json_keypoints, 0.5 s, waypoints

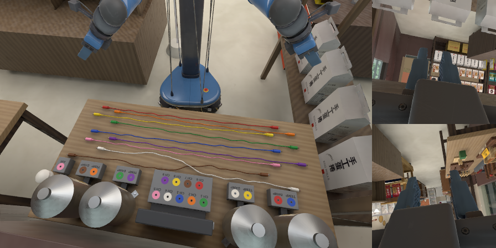R 601 -375 1105, -6 -74 -67, 100 -8 0, 45. L 643 430 1122, 4 74 -67, -100 5 0, 20. Base. Camera 1136 28 1541, -48 -3 -88, -4 100 -2
{"right": {"points": [607.6, -286.4, 1185.2, 568.3, -372.8, 1104.9, 632.9, -378.0, 1105.0]}, "left": {"points": [638.2, 341.3, 1202.6, 623.4, 431.5, 1122.4, 663.1, 429.3, 1122.4]}, "base": [0.0, 0.0, 0.000]}

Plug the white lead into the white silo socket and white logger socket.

{"right": {"points": [608.0, -286.4, 1184.9, 568.7, -372.8, 1104.7, 633.2, -377.9, 1104.7]}, "left": {"points": [638.7, 341.3, 1202.4, 623.8, 431.5, 1122.2, 663.5, 429.4, 1122.2]}, "base": [21.4, 6.2, -0.007]}
